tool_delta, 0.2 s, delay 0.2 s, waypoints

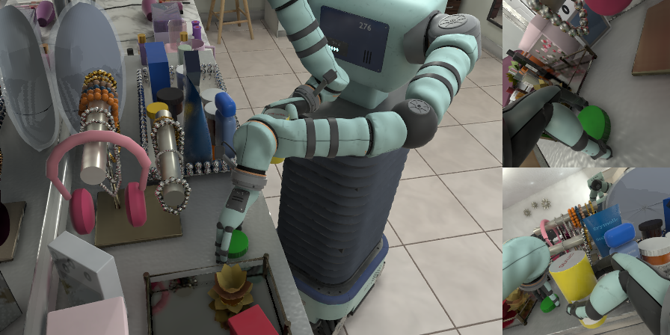R 64 529 746, -16 37 -91, -98 0 17, 42, tips 12 11 104, 17 65 105, 3 68 105. L -19 635 555, 0 100 0, 35 0 94, 71, tips 13 2 105, 17 -82 106, 4 -82 105. Camera 648, 2 63 77, 100 -3 0

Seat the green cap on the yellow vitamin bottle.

R500500500498500501485t504536489i500477494m500485497 L500500500500500500495t500498500i500499499m500505500
